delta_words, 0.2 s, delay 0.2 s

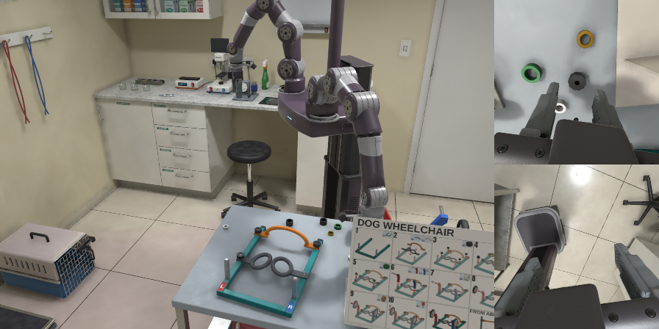R -64 563 1968, 0 100 0, -22 0 97, 94. L 366 843 1025, 0 100 1, -53 1 -85, 45. Base. Camera 898, -1 44 90, 100 2 0

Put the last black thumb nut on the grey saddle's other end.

R right 0 tipaway 0 L right 3 down 17 near 2 ccw 1 B500500500
